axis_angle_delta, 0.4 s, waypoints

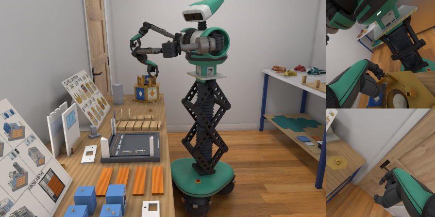R 399 -451 340, 0 0 -100, 99 -15 0, 19, tips 15 24 124, 15 71 125, 6 43 74, -10 40 66, -22 39 59. L 338 -128 166, -6 -3 -100, 98 20 -7, 17, tips 15 -31 124, 23 -63 126, 7 -63 126, -10 -40 66, -22 -39 60. Base. Camera 822 1744 513, -27 -92 -30, -96 29 -2

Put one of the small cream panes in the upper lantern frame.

right position: 0.0 0.0 0.0; gripper: 1.9; thumb: 0.0 0.0 0.0; index: 0.0 0.0 0.0; middle: 0.0 0.0 0.0; ring: 0.0 -0.1 0.1; little: 0.0 0.0 0.0
left position: 0.7 0.9 7.5; rotation: -0.03 -0.02 1.00 3.5; gripper: 1.7; thumb: 0.0 0.1 0.0; middle: 0.0 0.0 0.0; ring: 0.0 0.0 0.0; little: 0.0 0.0 0.0
base: 0.0 0.0 0.0
